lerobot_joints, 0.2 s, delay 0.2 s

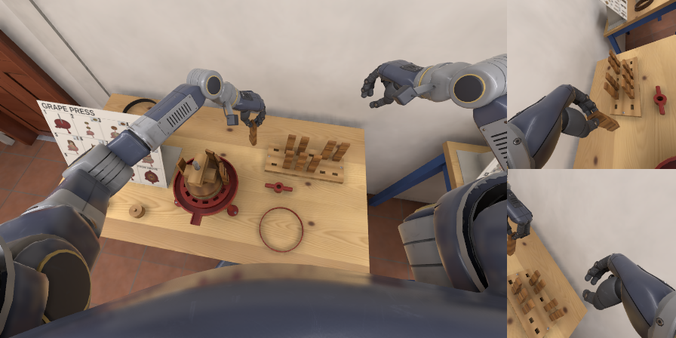R joints 92 69 -83 112 68 -57 6, 467 -342 408, 17 4 -98, 96 20 17, 16, tips 15 31 124, 24 63 125, 6 62 125, -10 40 66, -22 39 59. L joints 15 52 -69 64 69 -56 -36, 539 -46 243, 1 -3 -100, -32 95 -4, 5, tips 15 -37 124, 23 -57 125, 6 -56 125, -10 -42 56, -22 -41 51. Torso joints 805. Base. Head -5 65. Camera 94 -7 844, 42 -4 -91, -9 -100 0
{"right_j1.pos": 92.0, "right_j2.pos": 69.0, "right_j3.pos": -83.1, "right_j4.pos": 112.2, "right_j5.pos": 68.4, "right_j6.pos": -56.8, "right_j7.pos": 5.8, "right_grip.pos": 17, "right_thumb_x.pos": 15.0, "right_thumb_y.pos": 31.4, "right_thumb_z.pos": 124.0, "right_index_x.pos": 24.1, "right_index_y.pos": 62.5, "right_index_z.pos": 125.4, "right_middle_x.pos": 6.4, "right_middle_y.pos": 62.5, "right_middle_z.pos": 125.2, "right_ring_x.pos": -9.8, "right_ring_y.pos": 40.4, "right_ring_z.pos": 66.0, "right_little_x.pos": -21.7, "right_little_y.pos": 39.4, "right_little_z.pos": 59.1, "left_j1.pos": 14.8, "left_j2.pos": 52.1, "left_j3.pos": -68.6, "left_j4.pos": 64.4, "left_j5.pos": 69.0, "left_j6.pos": -56.3, "left_j7.pos": -36.1, "left_grip.pos": 5, "left_thumb_x.pos": 15.1, "left_thumb_y.pos": -36.7, "left_thumb_z.pos": 124.0, "left_index_x.pos": 23.2, "left_index_y.pos": -56.9, "left_index_z.pos": 125.3, "left_middle_x.pos": 6.3, "left_middle_y.pos": -56.2, "left_middle_z.pos": 125.2, "left_ring_x.pos": -9.9, "left_ring_y.pos": -42.3, "left_ring_z.pos": 56.2, "left_little_x.pos": -21.7, "left_little_y.pos": -40.7, "left_little_z.pos": 51.1, "t1.pos": 805.1, "forward.pos": 0.0, "left.pos": 0.0, "turn_left.pos": 0.0, "pan.pos": -5.1, "tilt.pos": 65.0}

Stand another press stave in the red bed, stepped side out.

{"right_j1.pos": 92.0, "right_j2.pos": 69.0, "right_j3.pos": -83.1, "right_j4.pos": 112.2, "right_j5.pos": 68.4, "right_j6.pos": -56.8, "right_j7.pos": 5.8, "right_grip.pos": 17, "right_thumb_x.pos": 15.2, "right_thumb_y.pos": 31.9, "right_thumb_z.pos": 124.1, "right_index_x.pos": 24.1, "right_index_y.pos": 62.1, "right_index_z.pos": 125.4, "right_middle_x.pos": 6.4, "right_middle_y.pos": 62.6, "right_middle_z.pos": 125.2, "right_ring_x.pos": -9.8, "right_ring_y.pos": 40.4, "right_ring_z.pos": 66.1, "right_little_x.pos": -21.3, "right_little_y.pos": 39.5, "right_little_z.pos": 58.3, "left_j1.pos": 15.0, "left_j2.pos": 58.5, "left_j3.pos": -63.2, "left_j4.pos": 53.6, "left_j5.pos": 88.1, "left_j6.pos": -77.4, "left_j7.pos": -74.5, "left_grip.pos": 0, "left_thumb_x.pos": 17.0, "left_thumb_y.pos": -56.2, "left_thumb_z.pos": 116.5, "left_index_x.pos": 21.7, "left_index_y.pos": -48.1, "left_index_z.pos": 122.2, "left_middle_x.pos": 5.6, "left_middle_y.pos": -46.5, "left_middle_z.pos": 120.7, "left_ring_x.pos": -10.2, "left_ring_y.pos": -41.7, "left_ring_z.pos": 56.2, "left_little_x.pos": -21.3, "left_little_y.pos": -40.7, "left_little_z.pos": 51.0, "t1.pos": 805.1, "forward.pos": 0.0, "left.pos": -0.1, "turn_left.pos": 0.0, "pan.pos": -5.1, "tilt.pos": 65.0}
